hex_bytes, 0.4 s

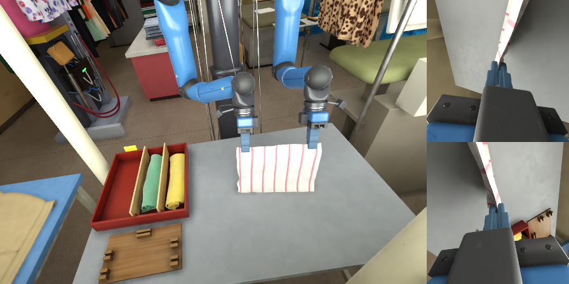R 54 519 538, -2 94 -35, -5 -35 -94, 2. L 281 519 528, -2 94 -35, 4 35 94, 3. Base. Camera 708, -8 66 75, 99 12 0

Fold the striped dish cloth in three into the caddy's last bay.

A689F95955EE738977FFF5B44A6620A208B9989F0E800800800
